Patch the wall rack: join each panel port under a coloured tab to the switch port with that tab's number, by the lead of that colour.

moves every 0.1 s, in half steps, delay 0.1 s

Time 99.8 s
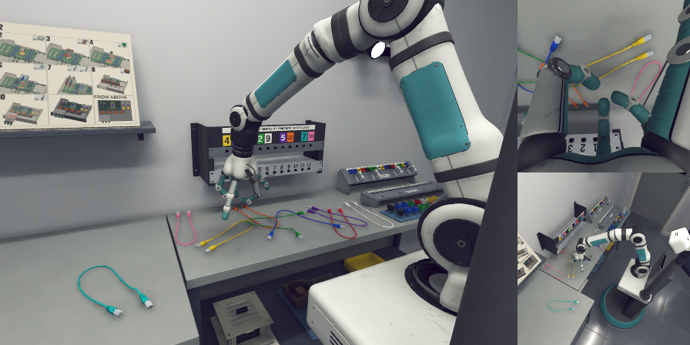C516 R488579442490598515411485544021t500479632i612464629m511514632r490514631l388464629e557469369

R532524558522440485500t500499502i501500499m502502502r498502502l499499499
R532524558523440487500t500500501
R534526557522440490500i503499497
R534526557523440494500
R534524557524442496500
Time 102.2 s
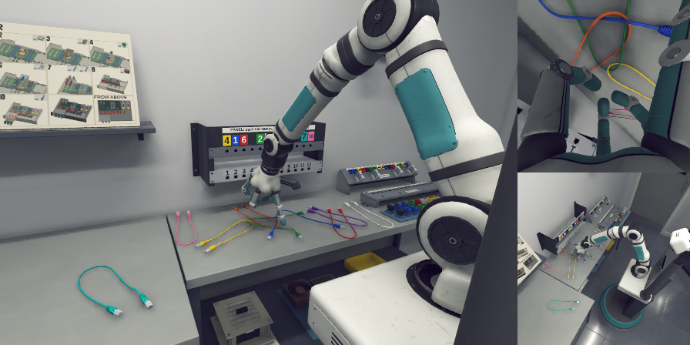C516 R503591468479589540412500453022t500481633i612464630m511515633r489515633l393465634e560471378

Rl481500480
Ri506498494l488499489
Ri500500499l494498494
Ri492502507l497499497
Ri488504510l508504506
R493500512i487504510l509506507
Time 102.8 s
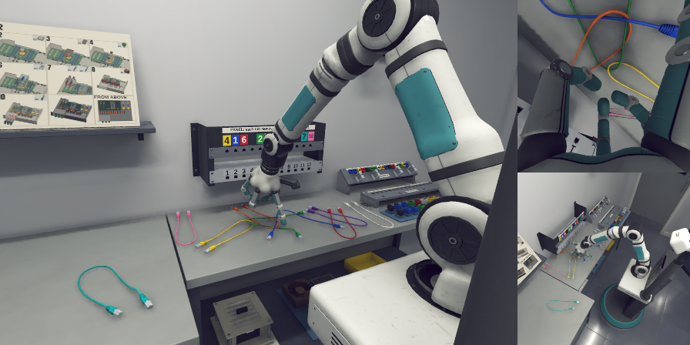C516 R502591469478589540412500453022t500481633i612464630m511515633r489515633l396463636e560471378

Ri493503505l507506506
Ri494502503l503502502
Ri495502503
hold
hold
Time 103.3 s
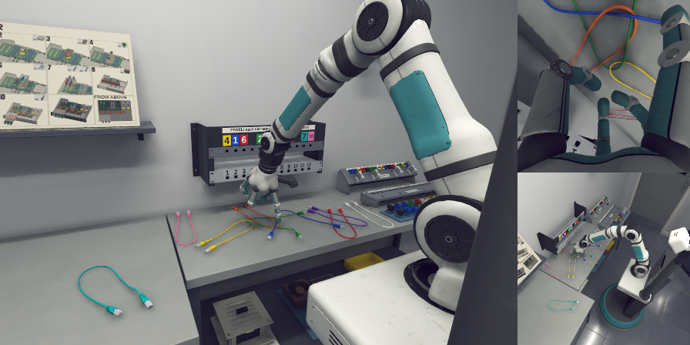C516 R501591471479590537413500451022t500481633i598468640m511515633r489515633l406469644e559472379

hold
Ri499500500
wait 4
R501498497
hold
R502498499
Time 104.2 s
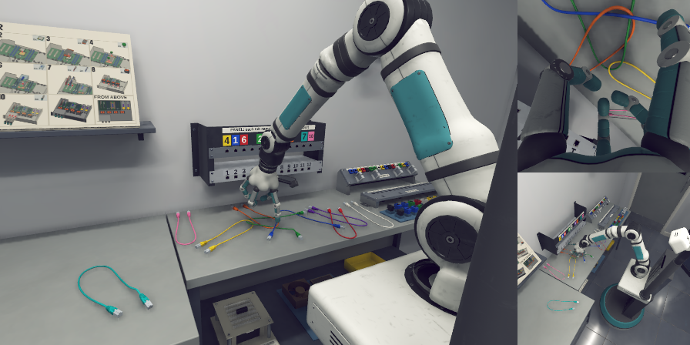C516 R501591470479591537413500451022t500481633i595469642m511515633r489515633l406469643e559472379

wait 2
Ri489504505
Ri485505506
Ri480506508
Ri480506506
Ri480507505
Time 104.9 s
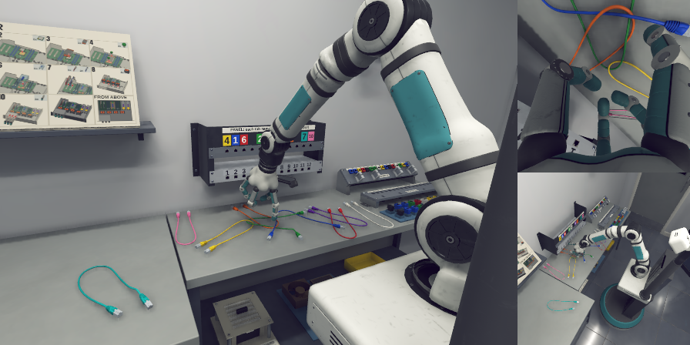C516 R501591470479591537413500451022t500481633i579474648m511515633r489515633l406469643e559472379

Ri480507503
Ri480507502
Ri479507500
Ri480506499
Ri480506497
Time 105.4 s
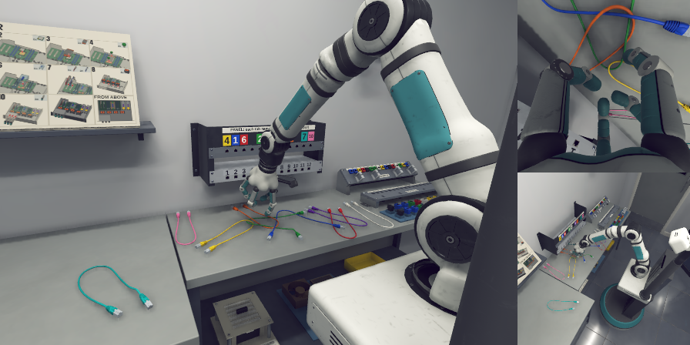C516 R501591470479591537413500451022t500481633i549484652m511515633r489515633l406469643e559472379

Ri480506496
Ri481506494
Ri481506493
Ri482506492
Ri483506491
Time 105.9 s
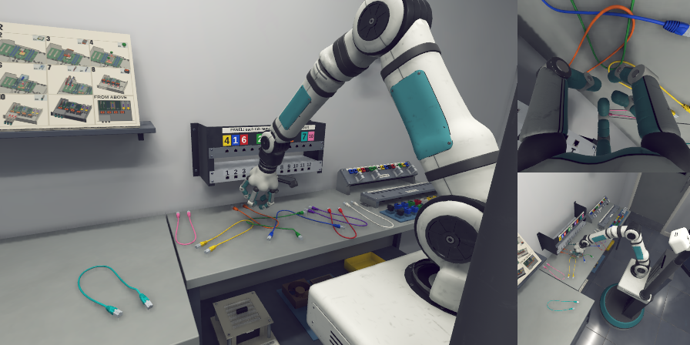C516 R501591470479591537413500451022t500481633i520493645m511515633r489515633l406469643e559472379

Ri484506489
Ri485505488
Ri485505487
Ri487504487
Ri488504486
